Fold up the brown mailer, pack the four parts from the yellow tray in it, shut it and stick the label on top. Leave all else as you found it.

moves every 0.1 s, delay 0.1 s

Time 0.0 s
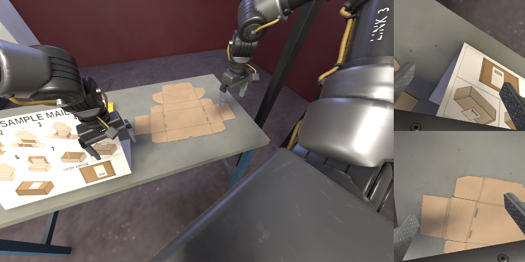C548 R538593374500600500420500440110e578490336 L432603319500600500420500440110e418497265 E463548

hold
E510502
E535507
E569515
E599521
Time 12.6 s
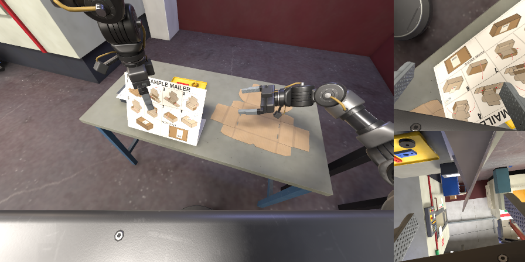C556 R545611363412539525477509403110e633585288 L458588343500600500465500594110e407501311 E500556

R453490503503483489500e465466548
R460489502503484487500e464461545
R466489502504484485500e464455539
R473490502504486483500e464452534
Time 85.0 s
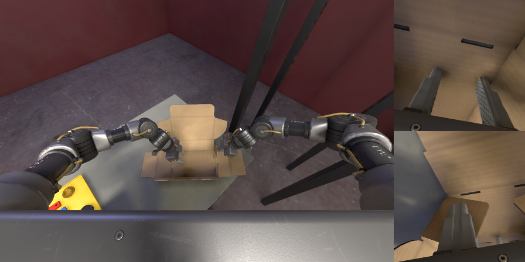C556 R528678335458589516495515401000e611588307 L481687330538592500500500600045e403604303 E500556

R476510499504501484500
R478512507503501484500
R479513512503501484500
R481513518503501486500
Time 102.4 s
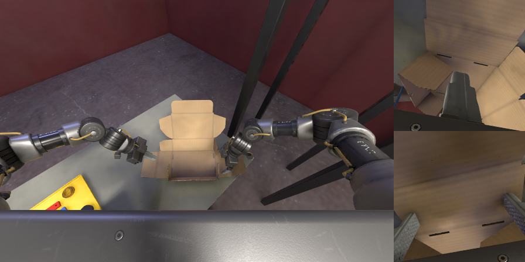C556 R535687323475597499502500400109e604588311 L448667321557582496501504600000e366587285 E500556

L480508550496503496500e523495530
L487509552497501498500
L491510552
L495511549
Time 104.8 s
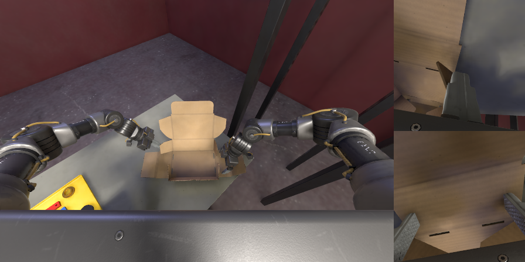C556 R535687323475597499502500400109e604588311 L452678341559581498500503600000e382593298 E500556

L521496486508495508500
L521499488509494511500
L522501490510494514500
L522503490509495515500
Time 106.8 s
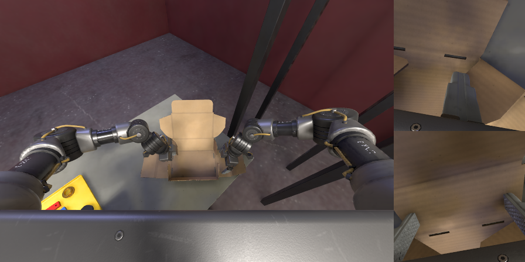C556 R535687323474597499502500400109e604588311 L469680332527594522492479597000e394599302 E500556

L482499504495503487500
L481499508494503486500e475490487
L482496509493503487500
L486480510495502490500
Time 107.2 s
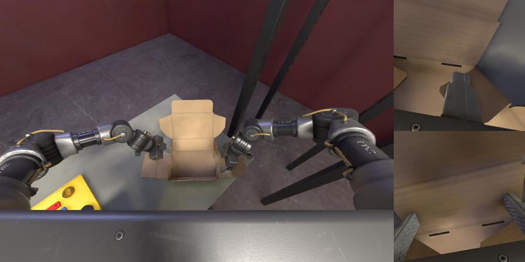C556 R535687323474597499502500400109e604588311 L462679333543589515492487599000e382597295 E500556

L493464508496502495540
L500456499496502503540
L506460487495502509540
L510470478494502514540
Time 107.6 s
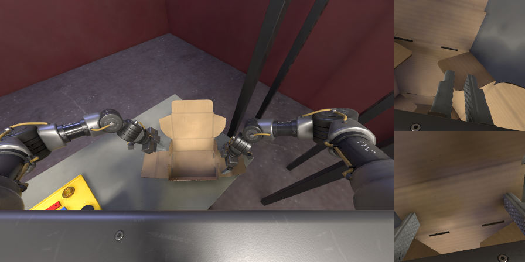C556 R535687323475597499502500400109e604588311 L460665334547588509494493600022e377589296 E500556

L511480474494502516540
L510492477495502515540
L509500483496502511540
L506503490498501507538
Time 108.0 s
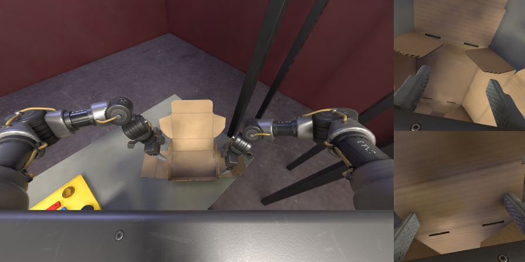C556 R535687323474597499502500400109e604588311 L463658324530595502497498600080e384583305 E500556

hold
hold
hold
hold
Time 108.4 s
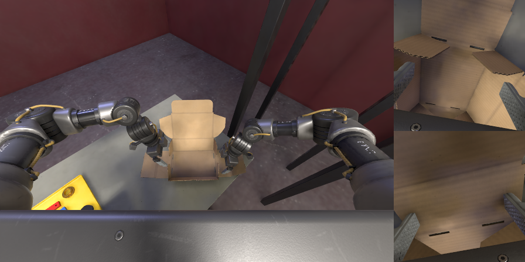C556 R535687323474597499502500400109e604588311 L465659322526597501498499600110e389583308 E500556

hold
L501502502499500500500
L501502503
L501502503
hold
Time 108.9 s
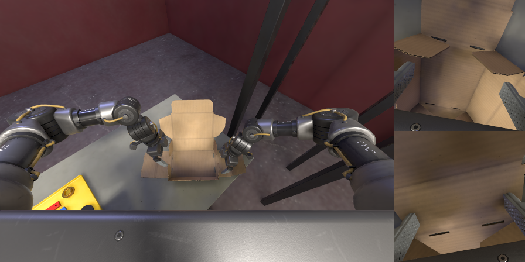C556 R535687323474597499502500400109e604588311 L465659323526597501498500600110e389583309 E500556

hold
hold
L502508502501500500497
L503515502502500500500
L503519502503500500500
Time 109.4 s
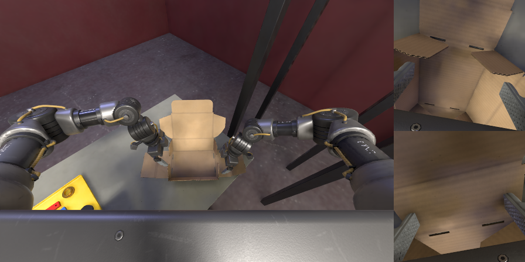C556 R535687323474597499502500400109e604588311 L465661323526597501498499600108e389584309 E500556

L502517502503500500500
L501513502
L501510501501500500497
L501506501
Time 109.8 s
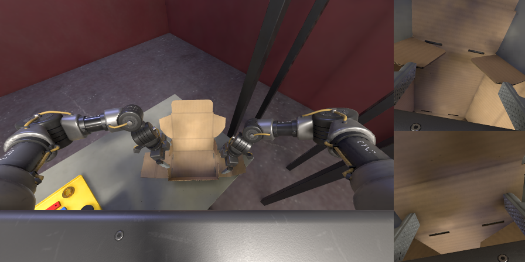C556 R535687323474597499502500400109e604588311 L466666323526596504498496600104e390588307 E500556

L500505500500500500485
L500506499500500500500
L500506500500500500485
L500507499500500500500
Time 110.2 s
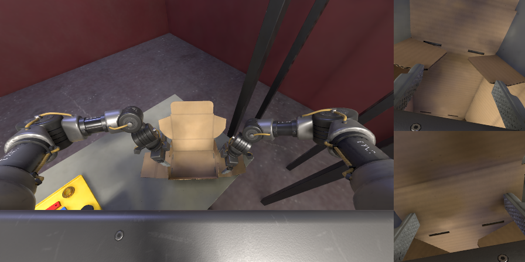C556 R535687323474597499502500400109e604588311 L466667323526596505498495600082e390589306 E500556

R501507500 L500506499501500500486
R503494500 L500508499
R507479501500500500460 L500507500501500500487
R513462502501497500460e518472503 L500508499
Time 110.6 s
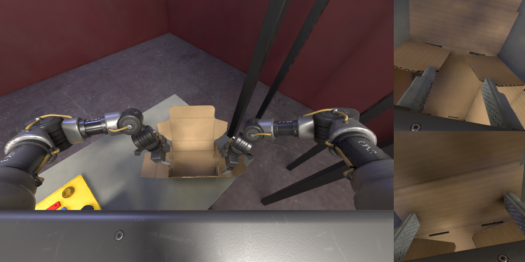C556 R535686322475597499502500400110e604587310 L466669322526596507498494600053e390590305 E500556

R519457501502492499460e521466503 L500507498500500501488
R524466500504486498460e521470500 L500509498499500501500
R526481500505482497460e519478497 L500508498499500500492
R527490501505480497460e517482496 L500509498
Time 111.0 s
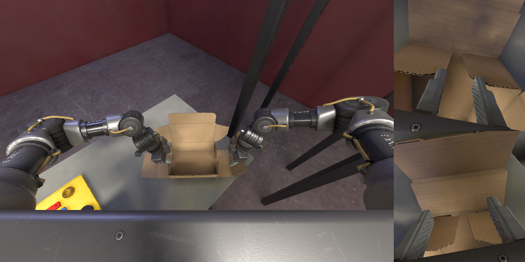C556 R543672322476597500514504401070e612577311 L466671322526596507498493600028e390591304 E500556

R526492502506480497460 L499508499499500500493
R526493501506480497460 L499509499
R524494500506480497500 L499507500
R520496501505480498460 L499507500
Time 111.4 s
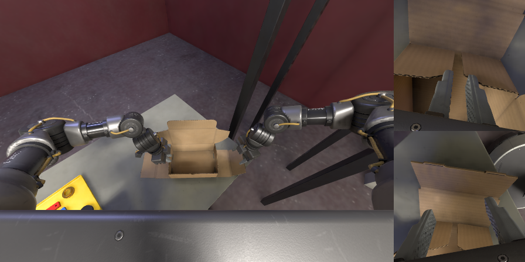C556 R553669322480598502540510409057e618571309 L466672321526596506498494600018e389592304 E500556

R516499501505480498460
R512501501505480498465
R510502501506480498500
R508503502506480499500
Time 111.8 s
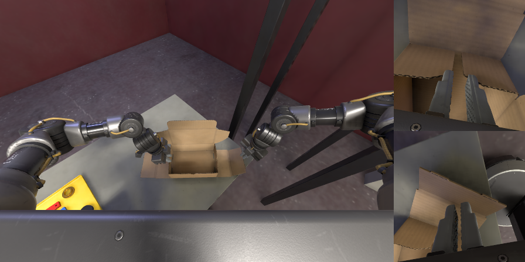C556 R559668322481598504563515424000e622568306 L466672321526596506498494600018e389592304 E500556

R507503502505480499500
R507504501505480499500
R506504501505480499500e504496498
R506504501505480499500
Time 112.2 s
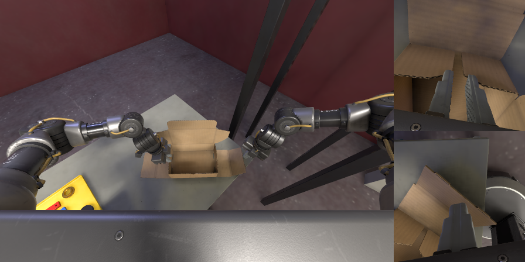C556 R562669323481598506581519445000e625568305 L466672321526596507498494600018e389592304 E500556

R506504502505480499500
R506505501505480499500
R506505500506480499500
R506505500506480499500
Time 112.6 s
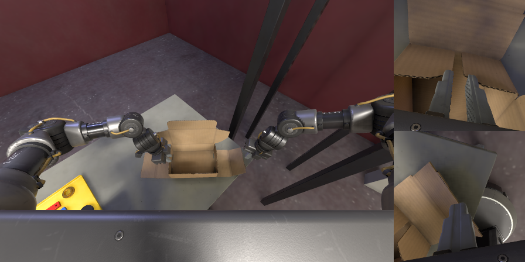C556 R564671323481598508593521470000e626567304 L466672321526596507498494600018e389593304 E500556

R506506500505480499500
R505510501504482499500
R504512501504485500500
R502510501503491500500
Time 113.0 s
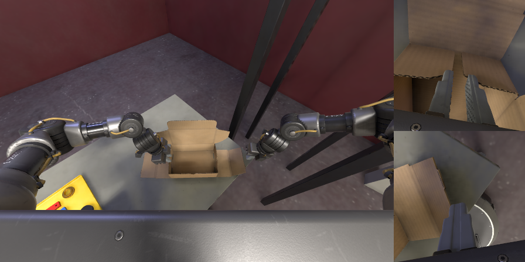C556 R566674323480597510598521496000e628568302 L466672322526596507498494600018e389593304 E500556

hold
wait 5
R500500500
hold
hold
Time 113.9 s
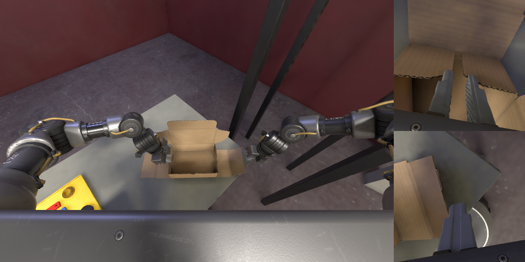C556 R567675323479597510598521502000e628569301 L466672321526596507498494600018e389592304 E500556

hold
R498517501
R495531500e487519505
R490527500e485518507
R486509501 Le502500501
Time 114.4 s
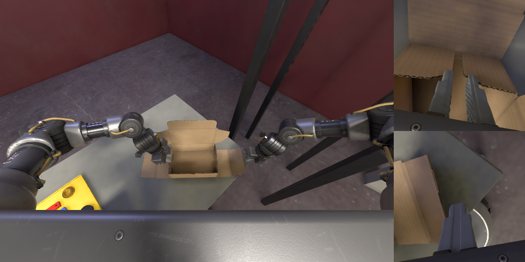C556 R566681322479597510598521502000e626573302 L466672322526596507498494600018e389592304 E500556

R484493501
R484486500502501500500
R481484500
R479486500503500500500
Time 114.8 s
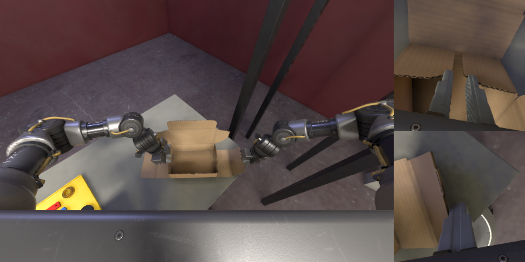C556 R561681322479597511598521502000e623574304 L466672322526596507498494600018e389592304 E500556

R478488501503500500500
R478491501504501500500
R481493501505501500500
R484492500506501500500
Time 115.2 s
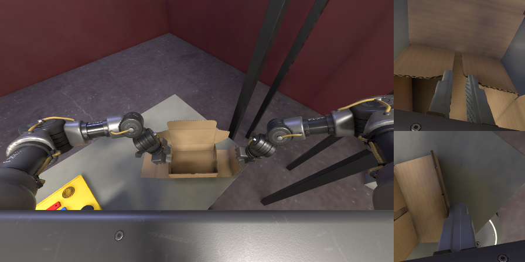C556 R553676322479597516598521502000e619573307 L466672321526596507498494600018e389592304 E500556

R484487500507502501500
R482483500508502500520
R483481501509502499500
R485483501510502496540
